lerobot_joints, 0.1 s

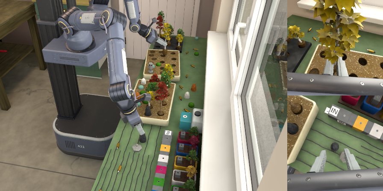R joints 27 64 -53 60 -117 -62 68, 487 -590 88, 30 18 -94, 51 -86 0, 43. L joints -46 69 -31 125 40 -46 9, 490 131 135, 79 23 -57, 26 -97 -3, 7. Torso joints 494. Base. Camera 676 -1444 917, -16 78 -60, 98 20 1
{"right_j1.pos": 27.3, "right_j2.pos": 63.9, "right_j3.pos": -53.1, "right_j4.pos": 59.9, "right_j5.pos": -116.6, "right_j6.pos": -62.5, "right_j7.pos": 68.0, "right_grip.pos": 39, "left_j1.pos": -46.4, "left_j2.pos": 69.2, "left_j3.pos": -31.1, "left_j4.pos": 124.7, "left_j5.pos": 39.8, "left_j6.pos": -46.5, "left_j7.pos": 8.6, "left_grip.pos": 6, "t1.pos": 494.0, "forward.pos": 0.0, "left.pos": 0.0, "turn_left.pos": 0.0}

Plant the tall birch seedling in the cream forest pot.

{"right_j1.pos": 27.3, "right_j2.pos": 63.9, "right_j3.pos": -53.1, "right_j4.pos": 59.9, "right_j5.pos": -116.6, "right_j6.pos": -62.5, "right_j7.pos": 68.1, "right_grip.pos": 39, "left_j1.pos": -46.3, "left_j2.pos": 69.4, "left_j3.pos": -31.3, "left_j4.pos": 123.5, "left_j5.pos": 40.2, "left_j6.pos": -45.6, "left_j7.pos": 7.9, "left_grip.pos": 5, "t1.pos": 494.0, "forward.pos": 0.0, "left.pos": 0.0, "turn_left.pos": 0.0}
